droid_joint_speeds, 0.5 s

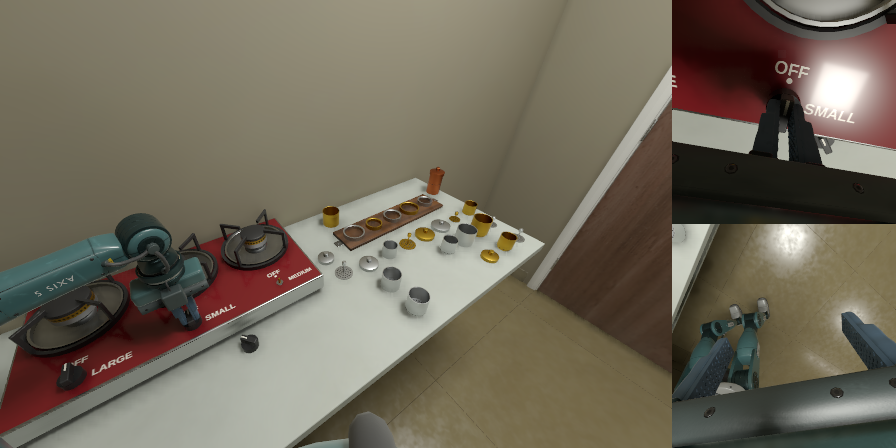R joints 132 77 -101 105 -72 116 -148, 358 -401 384, 0 0 -100, 0 -100 0, 110. L joints 41 66 -50 110 -109 90 77, 402 341 90, 0 0 -100, 64 -76 0, 11. Torso joints 475. Base. Camera 116 9 567, 79 8 -60, 11 -99 0

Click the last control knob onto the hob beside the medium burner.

[0.00, 0.00, 0.00, 0.00, 0.00, 0.00, 0.00, 0.00, -0.01, 0.00, 0.00, 0.00, -0.01, -0.02, 0.00, 0.77, 0.001, 0.000, 0.000, 0.000]
